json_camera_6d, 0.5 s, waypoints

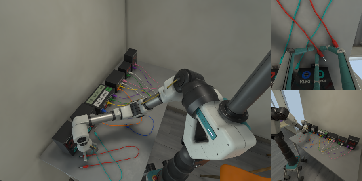R -315 427 975, -9 69 72, -81 38 -46, 24, tips 0 -18 200, 16 9 200, -16 9 200. Base. Camera 1029, 4 -68 -73
{"arm": {"position": [-0.315, 0.427, 0.975], "rotation": [0.585, 0.624, -0.518, -0.806, 0.375, -0.458], "gripper": 0.024, "thumb": [0.000, -0.018, 0.200], "index": [0.016, 0.009, 0.200], "middle": [-0.016, 0.009, 0.200]}, "base": [0.000, 0.000, 0.000]}

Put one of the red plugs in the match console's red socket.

{"arm": {"position": [-0.315, 0.429, 0.977], "rotation": [0.585, 0.625, -0.517, -0.806, 0.374, -0.459], "gripper": 0.012, "thumb": [0.000, -0.013, 0.200], "index": [0.011, 0.006, 0.200], "middle": [-0.011, 0.006, 0.200]}, "base": [0.000, 0.000, 0.000]}
